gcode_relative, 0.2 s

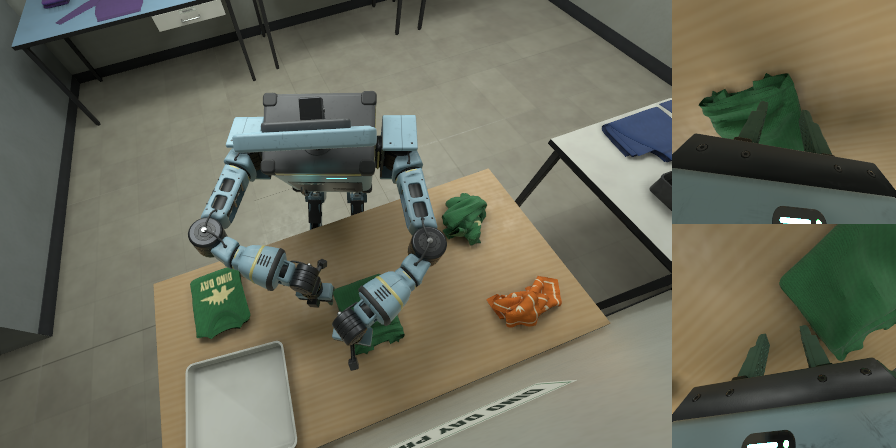R 498 10 90, 3 15 -99, 7 99 15, 44. L 615 124 87, -1 6 -100, -13 -99 -5, 45. Base. Camera 774 148 1131, -48 -10 -87, -7 100 -7

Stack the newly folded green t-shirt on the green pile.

T1 G91 G1 X-5.9 Y9.3 Z-5.0 A0.0 B-1.0 C5.2 S45.6
T2 G91 G1 X-0.3 Y-1.4 Z-5.8 A1.0 B-0.1 C6.2 S45.2
